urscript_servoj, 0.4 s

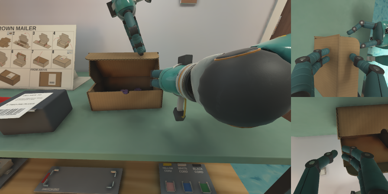R joints 78 50 -90 131 -16 -97 17, 512 -106 112, 96 3 -27, -2 100 4, 9, tips 0 -13 145, 12 14 146, -12 12 147. L joints 98 25 -45 60 85 -98 51, 567 -37 184, -12 -32 -94, -99 5 11, 50, tips 0 34 145, 12 -33 146, -12 -33 147. Torso joints 436. Base. Head -7 28. Camera 194 -11 221, 88 -10 -47, -12 -99 0
servoj([1.3554, 0.8739, -1.5652, 2.2797, -0.2807, -1.6909, 0.2904]) # right
rq_move(236) # right
set_thumb([0.000, -0.013, 0.145]) # right
set_index([0.012, 0.014, 0.146]) # right
set_middle([-0.012, 0.012, 0.147]) # right
servoj([1.7052, 0.4287, -0.7839, 1.0439, 1.4835, -1.7018, 0.8902]) # left
rq_move(154) # left
set_thumb([0.000, 0.034, 0.145]) # left
set_index([0.012, -0.033, 0.146]) # left
set_middle([-0.012, -0.033, 0.147]) # left
set_torso([0.436])
set_base([0.000, 0.000, 0.0000])
set_head([-0.1182, 0.4879])

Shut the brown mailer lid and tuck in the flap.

servoj([1.3640, 1.1919, -1.5243, 2.3782, -0.1537, -1.2144, 0.3733]) # right
rq_move(254) # right
set_thumb([0.000, -0.006, 0.145]) # right
set_index([0.012, 0.006, 0.146]) # right
set_middle([-0.012, 0.005, 0.147]) # right
servoj([1.7011, 0.4321, -0.7842, 1.0549, 1.4808, -1.6985, 0.8939]) # left
set_thumb([0.000, 0.034, 0.146]) # left
set_base([0.000, 0.000, -0.0001])
